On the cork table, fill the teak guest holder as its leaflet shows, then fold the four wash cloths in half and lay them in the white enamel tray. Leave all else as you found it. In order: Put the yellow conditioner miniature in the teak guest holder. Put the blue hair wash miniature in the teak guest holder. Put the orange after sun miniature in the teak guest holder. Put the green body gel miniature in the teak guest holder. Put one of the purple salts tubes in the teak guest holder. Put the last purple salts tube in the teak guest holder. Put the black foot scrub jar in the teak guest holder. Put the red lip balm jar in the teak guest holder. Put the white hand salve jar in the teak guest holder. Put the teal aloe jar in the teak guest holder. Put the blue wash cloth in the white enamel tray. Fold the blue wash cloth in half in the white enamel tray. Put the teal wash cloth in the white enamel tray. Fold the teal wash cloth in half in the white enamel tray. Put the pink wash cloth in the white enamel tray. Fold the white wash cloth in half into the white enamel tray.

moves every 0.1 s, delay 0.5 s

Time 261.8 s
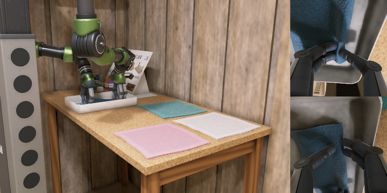C512 R465578598502600498559497420012t500486644i512514645m488515645e448504505 L430578572500600500559500419004t500509641i512488644m488488644e338499572

Rt500505498i500496499m500494498 Lt500493497i500507498m500507498
Rt500506497i500495498m500492497 Lt500493497
Rt500507497 Lt500492497
Li500508497m500508497
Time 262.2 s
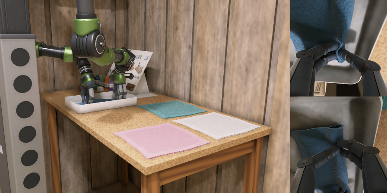C512 R464578598501600499559498419000t500495641i512506643m488509644e448504504 L430578572499600501559501419000t500507642i512490644m488491644e338499573

hold
Lt500491496
Rm500492497
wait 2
R499498500500499500500t500504498i500497499m500494497
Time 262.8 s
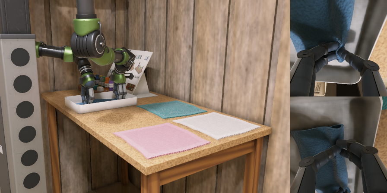C512 R464578598501600499559498419000t500496641i512504643m488508644e448504504 L430578572499600501559501419000t500506642i512491645m488491645e338499573

R498497501t500494502i500506502m500502500
Rt500483504i500515503m500512502
Rt500480504i500518503m500515502
Rm500513502
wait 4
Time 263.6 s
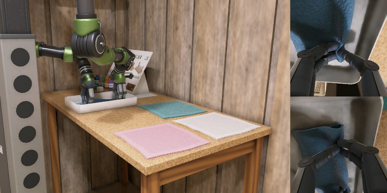C512 R464578598501600499560498420002t500491643i512509645m488510645e448504505 L430578572499600501559501419000t500506642i512491645m488491645e338499573

hold
R500501499502500501500
R500503499503500502500
R500504499
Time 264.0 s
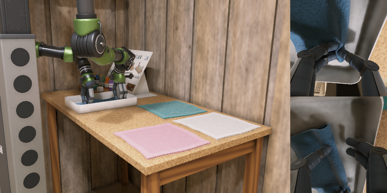C512 R464578598501600499560498420030t500476645i512523647m488523647e448504505 L430578572499600501559501419000t500506642i512491645m488491645e338499573

R500504499
R500503499501500500500
hold
R499500499
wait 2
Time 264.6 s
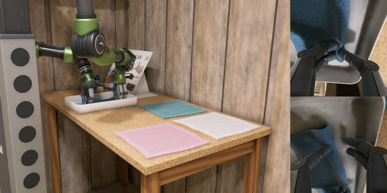C512 R464579598499600501560501420030t500476645i512523647m488523647e448504504 L430578572499600501559501419000t500506642i512491645m488491645e338499573

R499498499
R499497499500499500500
R499494500500499501500
R499492500501498501500
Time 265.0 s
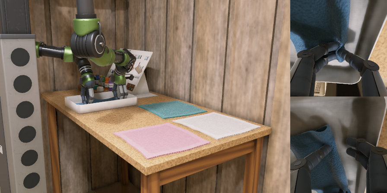C512 R464579598499600502560502420030t500476645i512523647m488523647e448504504 L430578572499600501559501419000t500506642i512491645m488491645e338499573

R497491503503496502500
R495493505504493503500
R494497507505492504500
R494502507505493504500
R495506505504495503500
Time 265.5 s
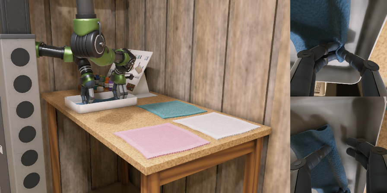C512 R464579598499600502560502420030t500476645i512523647m488523647e447504504 L430578572499600501559501419000t500506642i512491645m488491645e338499573

R497507502502497502500
R499506501501498501500
R499504499
R499502499
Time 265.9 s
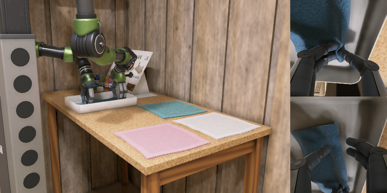C512 R463576600496600505565506424030t500476645i512523647m488523647e448504504 L430578572499600501559501419000t500506642i512491645m488491645e338499573

hold
hold
hold
hold
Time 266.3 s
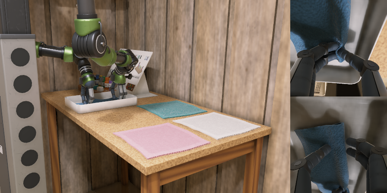C512 R461579601492599508569512429030t500476645i512523647m488523647e448504506 L430578572499600501559501419000t500506642i512491645m488491645e338499573

R500501500
R500502500
hold
R499502499
hold
R499502499
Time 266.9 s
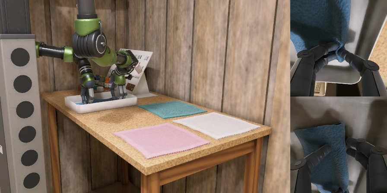C512 R461579601491599509569512429030t500476645i512523647m488523647e448504506 L430578572499600501559501419000t500506642i512491645m488491645e338499573

R499502500
hold
hold
hold
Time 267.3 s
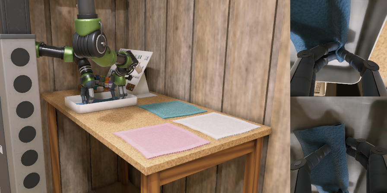C512 R461580601491599509569512429030t500476645i512523647m488523647e449504506 L430578572499600501559501419000t500506642i512491645m488491645e338499573

hold
Rt500501500i500499500m500499500
Rt500506498i500495499m500495499
Rt500512496i500491497m500490497
Rt500516494i500488496m500488496
Ri500490497m500490497
Rt500509497i500492498m500493498
R500501499t500505499
Rt500502500i500497500m500497500
